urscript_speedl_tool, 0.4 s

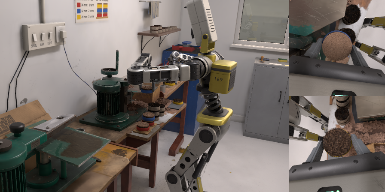R 211 543 2103, -15 77 -62, -97 0 23, 74. L 45 534 1858, 10 97 24, 92 0 -38, 74. Base. Camera 1518, 2 30 95, 100 -5 0

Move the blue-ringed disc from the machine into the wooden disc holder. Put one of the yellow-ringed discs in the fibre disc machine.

speedl(in_tool([0.103, 0.171, 0.034, 0.00, 0.00, 0.00]), a=5) # right
rq_move(96) # right
speedl(in_tool([-0.225, 0.081, -0.005, -0.10, 0.00, 0.37]), a=5) # left
rq_move(96) # left
set_base([0.000, 0.000, 0.000])
